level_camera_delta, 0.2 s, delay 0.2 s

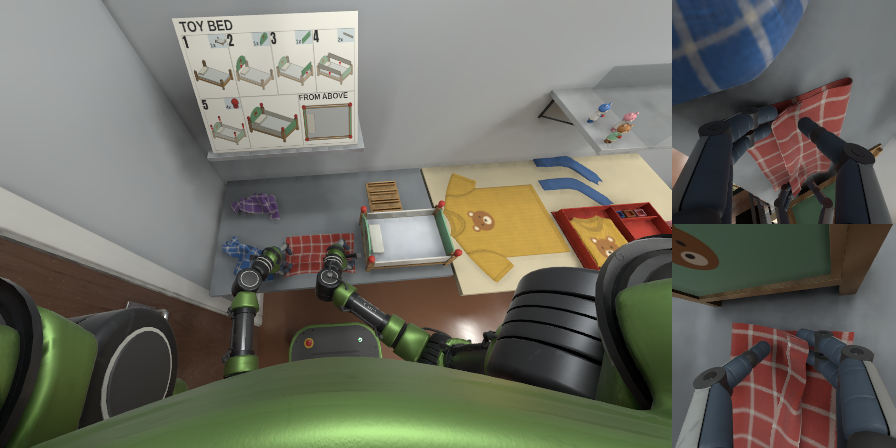R 47 866 334, 38 83 41, 19 37 -91, 28, tips 0 -24 145, 12 22 147, -12 22 146. L -181 872 315, 29 90 34, 19 -40 90, 25, tips 0 24 146, 12 -16 144, -12 -21 146. Base. Camera 894, 0 88 47, 100 0 0

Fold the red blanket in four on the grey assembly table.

R500497493472514499504t500498500i500502500m500503501 L498494496470505511511t500501500i500482503m500497500 B500500500
